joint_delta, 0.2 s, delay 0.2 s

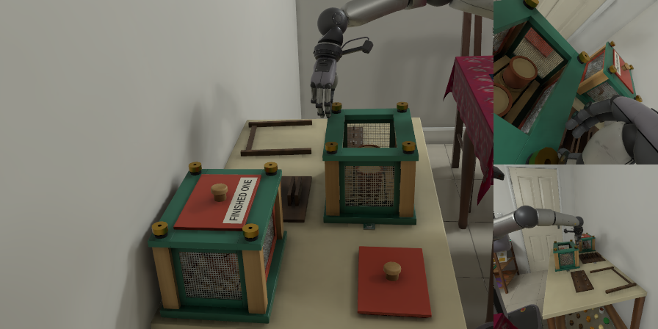R joints 113 48 58 75 -43 -54 -53, 580 -185 176, 0 0 -100, 47 88 0, 23, tips 10 26 103, 20 61 105, 5 61 105, -9 34 56. Torso joints 738. Base. Camera 826 1042 661, -3 -90 -44, -99 8 -9

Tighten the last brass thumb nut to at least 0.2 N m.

R517533490536492500500509t500491501i500499500m500500500r500500500 B500500500
